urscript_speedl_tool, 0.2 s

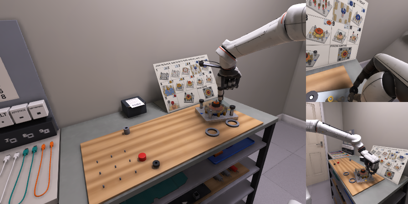R 352 371 818, 0 100 0, 48 0 88, 8, tips 24 45 176, 22 85 178, 10 64 89, -14 61 79, -31 60 72. Base. Camera 1257, -3 42 91, 100 8 0

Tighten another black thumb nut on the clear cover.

speedl(in_tool([-0.001, -0.001, 0.003, 0.00, 0.00, 0.37]), a=5)
rq_move(255)
set_thumb([0.000, -0.005, 0.003])
set_index([0.000, 0.000, 0.000])
set_middle([0.000, 0.000, 0.000])
set_ring([0.000, 0.000, 0.000])
set_little([0.000, 0.000, 0.000])
set_base([0.000, 0.000, 0.00])
